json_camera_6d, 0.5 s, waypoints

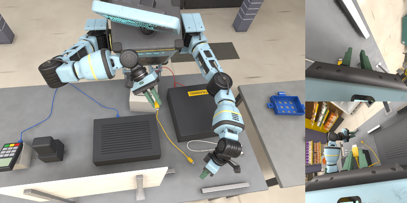R 16 6 815, 50 83 26, -83 38 40, 16. L 238 337 918, -32 73 60, -61 33 -72, 25. Base. Camera 1012, 5 -52 -85
{"right": {"position": [0.016, 0.006, 0.815], "rotation": [-0.235, 0.418, -0.878, -0.835, 0.376, 0.402], "gripper": 0.016}, "left": {"position": [0.238, 0.337, 0.918], "rotation": [0.728, 0.597, -0.335, -0.605, 0.332, -0.724], "gripper": 0.025}, "base": [0.000, 0.000, 0.000]}

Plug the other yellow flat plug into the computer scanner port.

{"right": {"position": [0.016, 0.006, 0.815], "rotation": [-0.235, 0.418, -0.878, -0.835, 0.376, 0.402], "gripper": 0.000}, "left": {"position": [0.227, 0.318, 0.922], "rotation": [0.734, 0.534, -0.421, -0.652, 0.379, -0.657], "gripper": 0.025}, "base": [0.000, 0.000, 0.000]}
